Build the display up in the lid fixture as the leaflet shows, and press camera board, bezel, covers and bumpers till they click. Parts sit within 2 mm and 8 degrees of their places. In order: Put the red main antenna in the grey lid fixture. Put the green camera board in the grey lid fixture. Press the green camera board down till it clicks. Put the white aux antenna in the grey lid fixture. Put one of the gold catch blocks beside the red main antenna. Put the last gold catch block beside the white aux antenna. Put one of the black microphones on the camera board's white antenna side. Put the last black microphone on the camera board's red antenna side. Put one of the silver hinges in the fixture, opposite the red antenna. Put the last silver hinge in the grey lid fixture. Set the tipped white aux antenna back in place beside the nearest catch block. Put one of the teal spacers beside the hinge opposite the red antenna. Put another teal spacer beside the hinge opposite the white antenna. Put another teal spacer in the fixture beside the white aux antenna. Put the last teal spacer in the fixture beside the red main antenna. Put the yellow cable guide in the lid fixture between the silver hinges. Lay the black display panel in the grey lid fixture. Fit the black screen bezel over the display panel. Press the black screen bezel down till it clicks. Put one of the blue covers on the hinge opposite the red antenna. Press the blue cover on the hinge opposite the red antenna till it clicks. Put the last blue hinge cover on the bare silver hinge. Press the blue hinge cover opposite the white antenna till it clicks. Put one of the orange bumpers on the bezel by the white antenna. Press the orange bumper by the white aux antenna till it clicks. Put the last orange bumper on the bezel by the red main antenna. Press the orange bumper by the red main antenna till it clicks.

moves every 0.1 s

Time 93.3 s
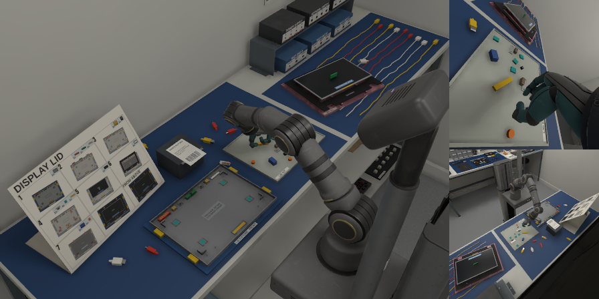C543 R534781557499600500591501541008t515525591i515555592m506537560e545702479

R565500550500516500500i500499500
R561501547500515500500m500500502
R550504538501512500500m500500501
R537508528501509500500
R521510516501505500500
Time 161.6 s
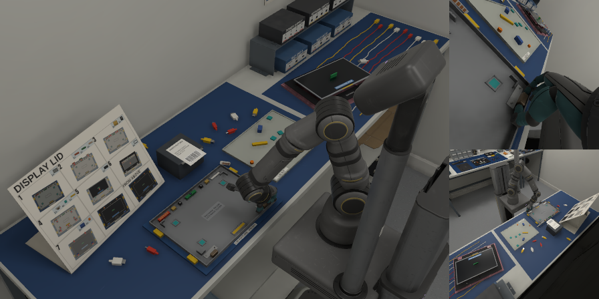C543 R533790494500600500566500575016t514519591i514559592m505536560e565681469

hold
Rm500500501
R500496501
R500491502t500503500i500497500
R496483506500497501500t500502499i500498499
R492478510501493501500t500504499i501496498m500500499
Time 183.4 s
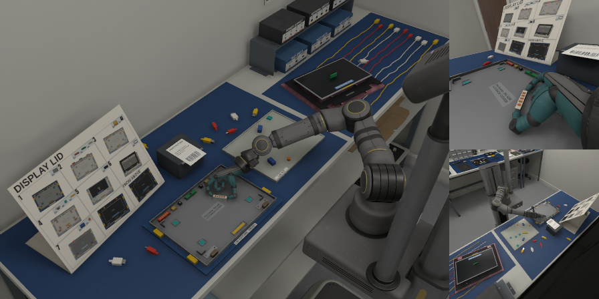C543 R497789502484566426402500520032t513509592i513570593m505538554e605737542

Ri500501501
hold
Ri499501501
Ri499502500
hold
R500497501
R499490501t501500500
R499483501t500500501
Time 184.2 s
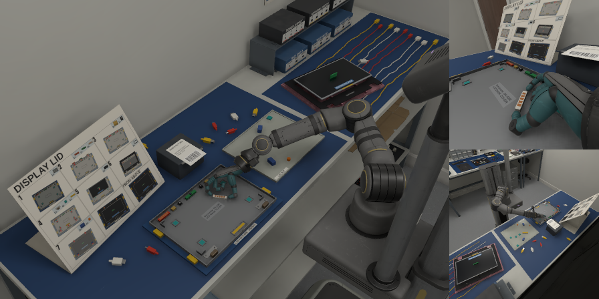C543 R497788502484566426402500520033t513508592i513572594m505537556e605737542

R500478500t500499500i500499500m500500503
R500481500m500500504
R500488500m500500505
R500495500
Rm500500502
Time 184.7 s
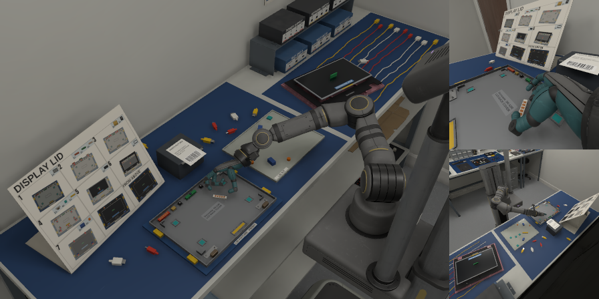C543 R497782502485566426402500520034t513507592i513572594m505537561e605733541

Rm500500501
Rm500500501
hold
hold
hold
R500500499
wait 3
R500496501
R500493501t500501499i500499499
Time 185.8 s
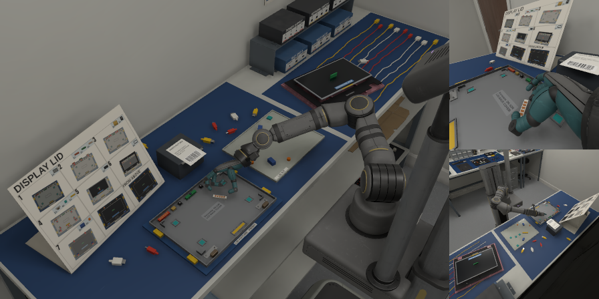C543 R497782502485566426402500520034t513507592i513572594m505537562e605732541

R500490501503500499500e499490498
R500490501508500498500e498480496
R500492501517500496500e491457488
R500495501527500494500e483433475
R500497500536500492500
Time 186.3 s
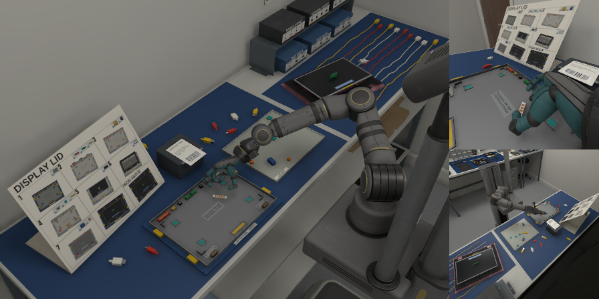C543 R497779503487577437402500521032t513509592i513571593m505537562e603721538

R501498499542500490500
R500498499543500490500
R500497500540500491500
R499497501532500494500
R499499501523500496500
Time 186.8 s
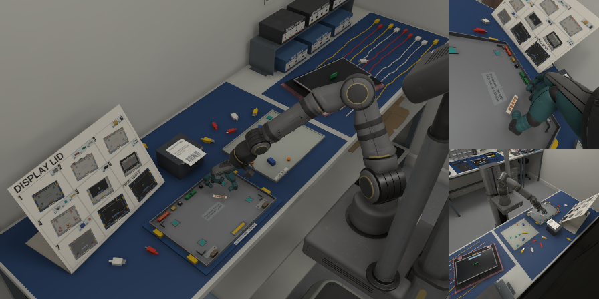C543 R497780504499599488402501520032t513509592i513571593m505537562e589689508

R499505501513500498500
R500511501
R500510501
hold
hold
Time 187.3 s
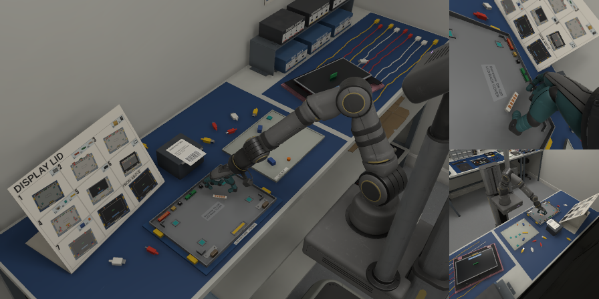C543 R497783504500600500402500521032t513509592i513571593m505537562e584687499

hold
R500504500500499500500
R500508499
R499513498500498500500
R499515497500498500500
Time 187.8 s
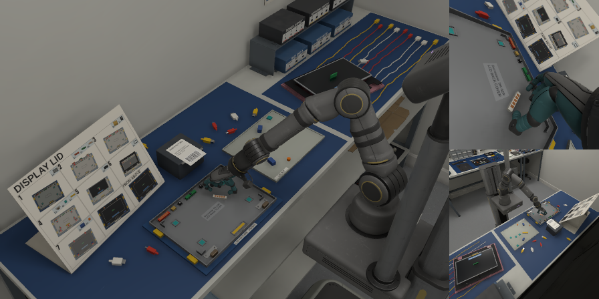C543 R497785504500600500402500520032t513509592i513571593m505537562e583687499

R499515497500497500500
R500513498
hold
hold
hold
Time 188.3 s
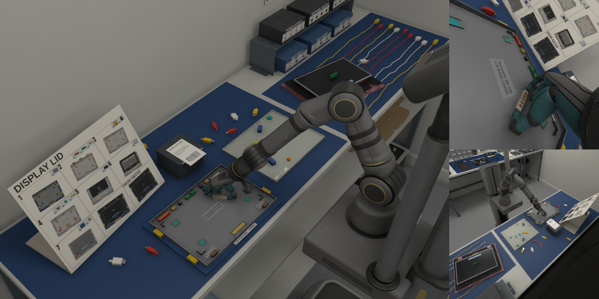C543 R497790503500600500401500517032t513509592i513571592m505537562e579688496

Rt500502499i500497499
Rt500505499i500495499
hold
R500500501t500504500i500495500
Ri500499500
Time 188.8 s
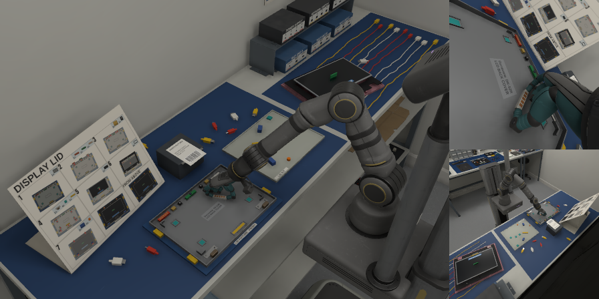C543 R497790503500600500401500517026t513512591i513566592m505537562e579688496

Ri500497499m500500499
Rt501505499i501495498m500500497
Rt501506499i501493498
Ri501494499m500500497
Rt500506499i501494499m500500497
hold
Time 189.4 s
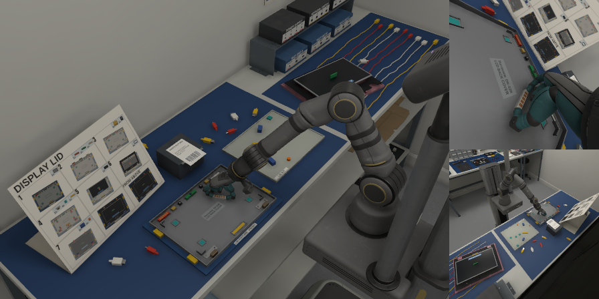C543 R497790503500600500401500517025t513513591i513565591m505537558e579688496

Rm500500497
hold
hold
R500496500m500500498
R500491501
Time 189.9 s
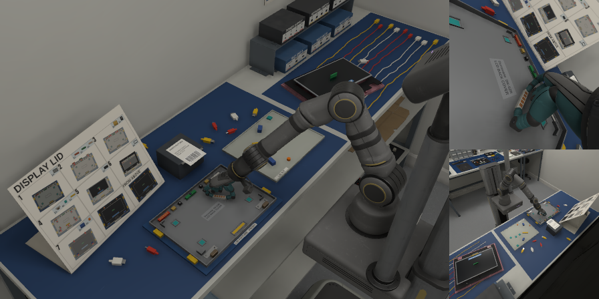C543 R497790503500600500401500517025t513513591i514565591m505537555e579688496

R500483503500504500500e512496507
R500478505500510500500m500501498e513494501
R499478510500521500500e507492488
R498482514500532500500e500493481
R497488519500542500500e492497481
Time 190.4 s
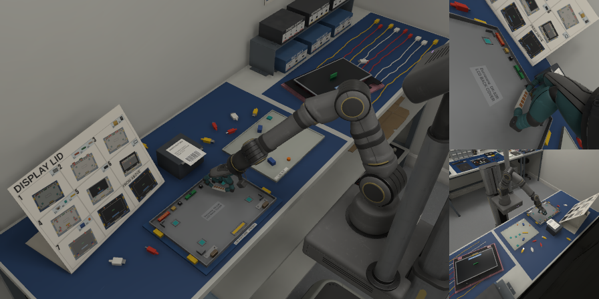C543 R496782506501600500409501541025t513513591i514565591m505538553e583686495

R497493522500547501500
R497497524500550501500
R497499524501551500500
R497500523501552500500
R497500523501551500500
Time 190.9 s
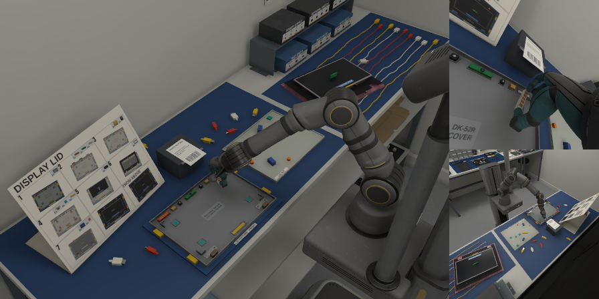C543 R495781515500600500459500591025t513513591i514565591m505538553e575689491

R497500523500551500500
R497500523500551500500
R498500523500551499500
R498500522500550499500
R499500518500548499500
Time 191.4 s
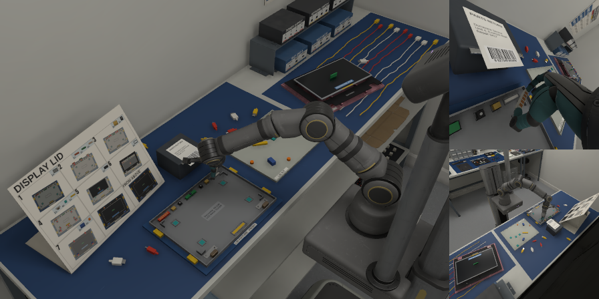C543 R493781525500600499530501595025t513513591i514565591m505538553e561702492

R499500514501543500500
R499503509501534500500
R500507505501523500500
R500512502500513500500
R501515501
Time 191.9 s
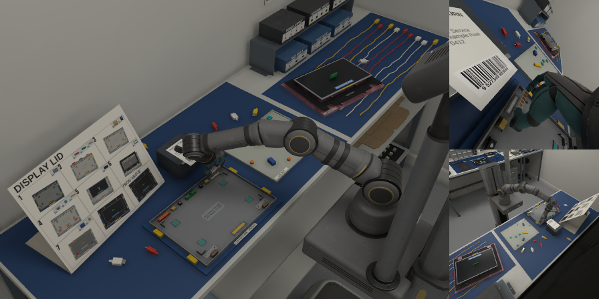C543 R493784527500600500565500576025t513513591i514565591m505538553e553716493

R501512501
Re500503504
R500502501
hold
hold
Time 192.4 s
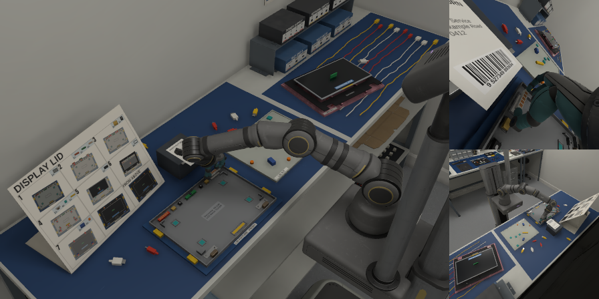C543 R493786528500600500566500575025t513513591i514565591m505538553e552718494

hold
R501502499500499500500
R501504498
R500506498
R500507499
R500506500t501506499
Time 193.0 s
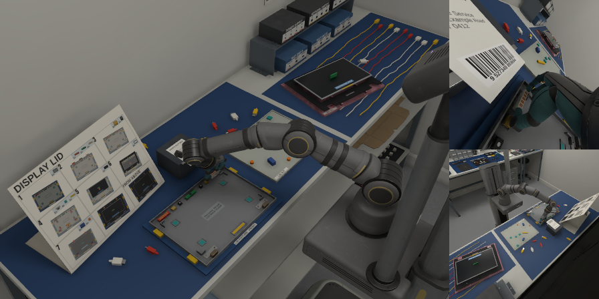C543 R493788527500600500565500576025t513513591i514565591m505538553e552718494

hold
hold
R501500501
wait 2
R501501501499500501500
R501501501497500502500
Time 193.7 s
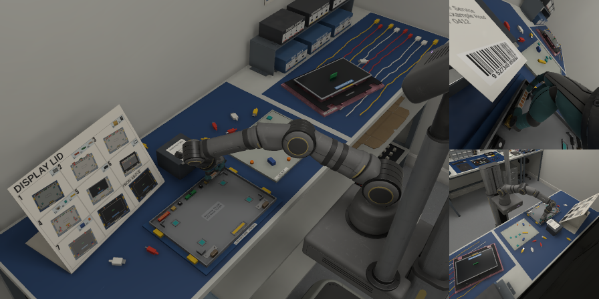C543 R493789527499600500565501576025t513514591i514565591m505538553e552718494

R501501501496500503500
R501501501497500503500t500504499i500496499
Rt500501500i500499500
R501500501t500499500i500501500
Rt499498500i500502500
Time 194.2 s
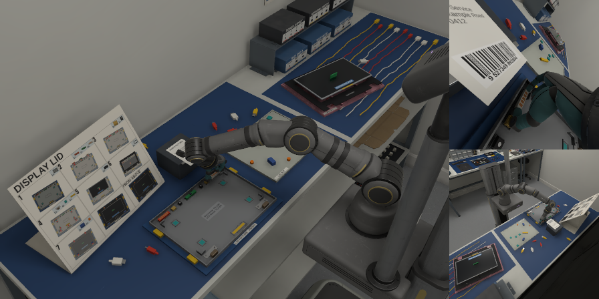C543 R493789527497600496565505576026t513513591i513566591m505538553e553716496

Ri500502500
Rt499498500i500502500
hold
hold
Rt501499500
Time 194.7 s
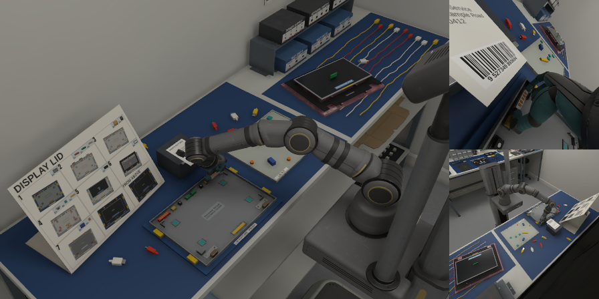C543 R493789527497600496565505576029t512511591i513568591m505538553e553716496

Ri500501500
R501499501t501499500i500502500
R501498501
R501497501t500498501
R500495501t500500501
R500494500t499500500m500499504
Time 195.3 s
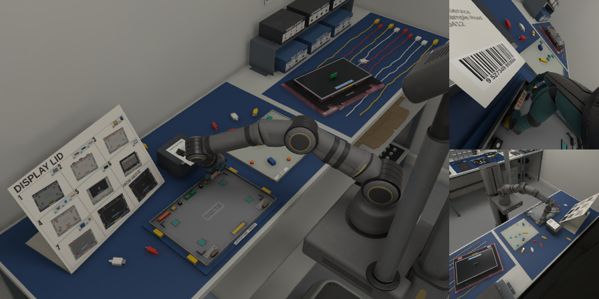C543 R493788527497600496565505576031t513510591i513570591m505538553e553716496

R500493500i500499500m500500505
R500493500m500500505
Rm500500505
Rm500500504
R501499501m500499504
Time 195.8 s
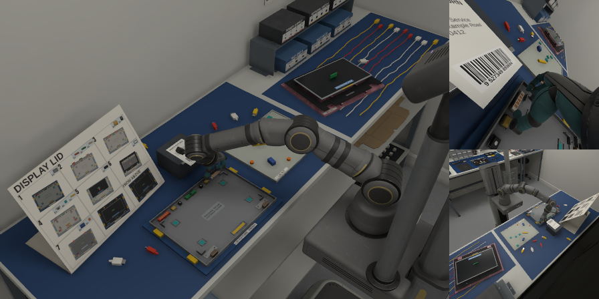C543 R493786527497600496565505576030t512510591i513569591m505537560e553715495

hold
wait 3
R501496500
R501492501t501502500i500497501
R505486505t501508500i500492501
R511484511500502500500t501507500i500498500
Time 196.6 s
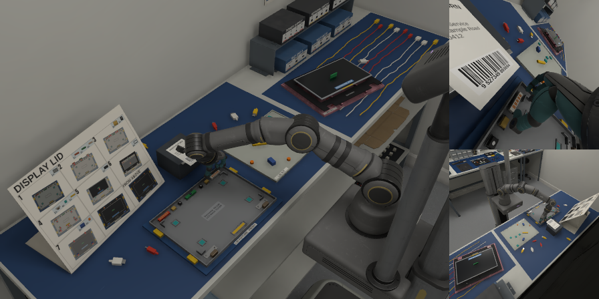C543 R493784527496600496565505576026t513512591i513566592m505536562e554714495

R524486522500505500500t500504499i500497499m500500499
R535491532500507499500t500501500i500496500m500500501
R547496543500509499500t500501500
R553498549501510499500i501495500m500500501
R557499552501511499500t501502500e527480521
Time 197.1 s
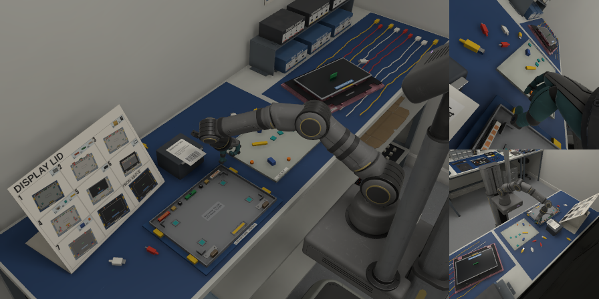C543 R507781540497600497572504569018t513517591i514560592m505536563e562705500

R558499554501511499500t501503500
R559500554501510499500t500501499i500498499m500500499
R559499554501510498500t500503499i500496499m500500498
R558500553501510498500t500501500i500500501m500501500
R557499553500511498500t500502500i500499500m500501500
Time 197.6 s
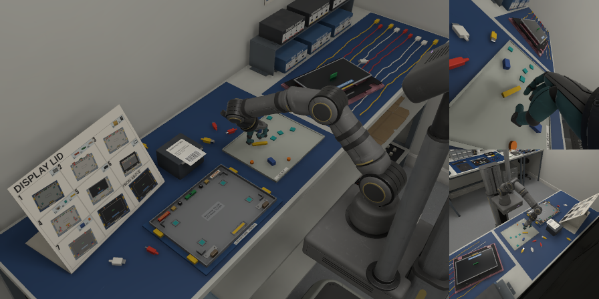C543 R531781563498600499582502558013t514521590i514556591m505536561e572700508

R555500551501510499500i500502501m500500501
R551501547501510499500
R541505537501508499500
R530508527500506499500t500499500e509508515
R517510515
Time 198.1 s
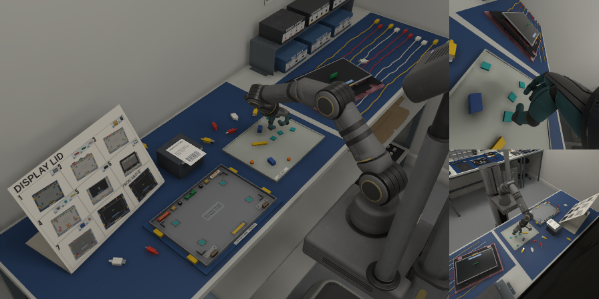C543 R550782581500600499588501547013t514522590i514558592m505537563e577701515

R508509508
hold
hold
R500500500
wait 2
R500503500
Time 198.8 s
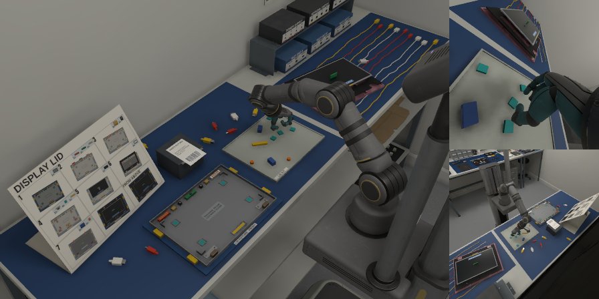C543 R552785583500600499589500546013t514521590i514558592m505537563e577703517

R500508500
R500512501
R500514501
R500514501
R500513501
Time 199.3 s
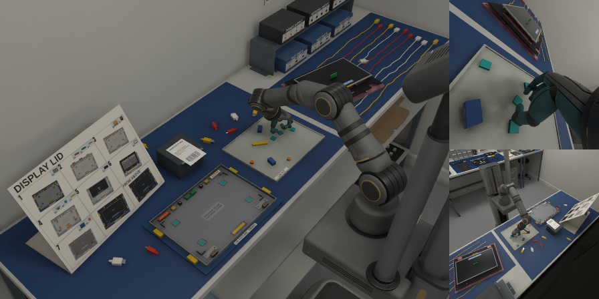C543 R552789583500600499589500546013t514521590i514558592m505537562e576705518

hold
R500504501
hold
Rt501502500i500497500
Rt501505500i500495500
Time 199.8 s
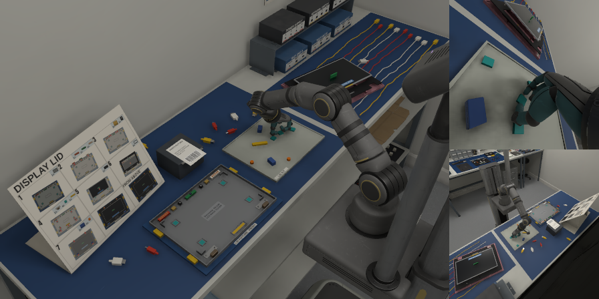C543 R552791583500600499589500546012t514521590i514557592m505537562e576706519

hold
Ri500495500
Ri501495500
Rt500501500i501495500
R500500500t499499500i500498499
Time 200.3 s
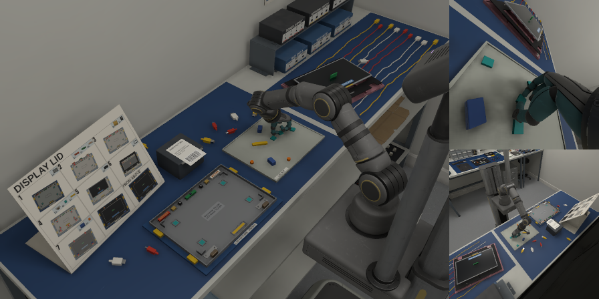C543 R552791583500600499589500546006t515525591i515551593m505536562e576706519

Rt500502499i500497498m500500498
Rm500500497
Rt501505498i501496498
Rt501505498m500500497
Rt501506498i501495498m500500497
Ri501494498
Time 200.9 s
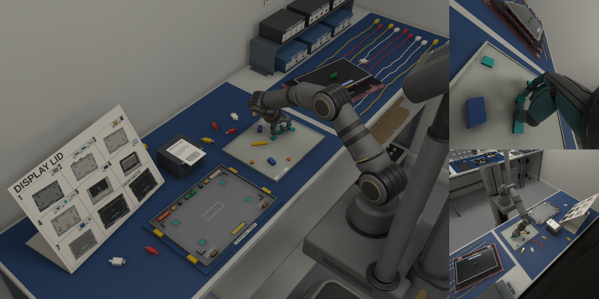C543 R552791583500600499589500546006t515525590i515551592m506537558e576706518

hold
Rt501507497m500500497
hold
hold
R500496500i501494497m500501498
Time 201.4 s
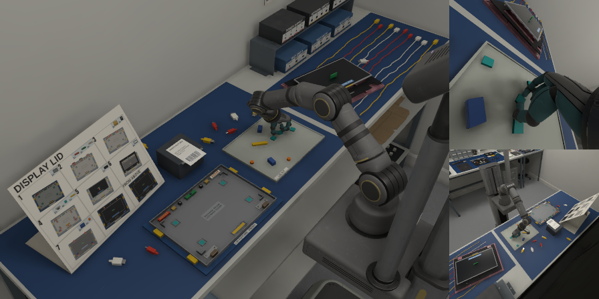C543 R552791583500600499589500546006t515525591i515551592m506537555e576706518

R500491499500499500500
R497483494500497500500
R492477485500493500500
R482475470500486500500
R474478454500479500500
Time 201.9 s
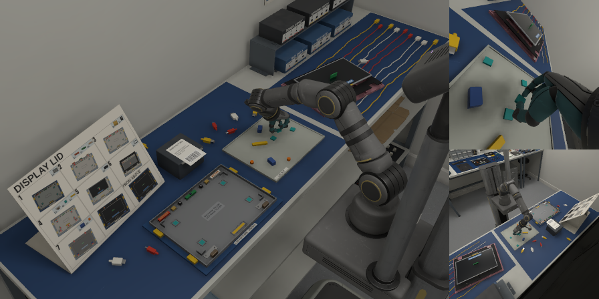C543 R549784577500600500584500554006t515525591i515551592m506538553e577700514

R466485441500473500500
R463492433500470500500
R461497430500468500500
R460499429500468500500e506482471
R460499428500468500500
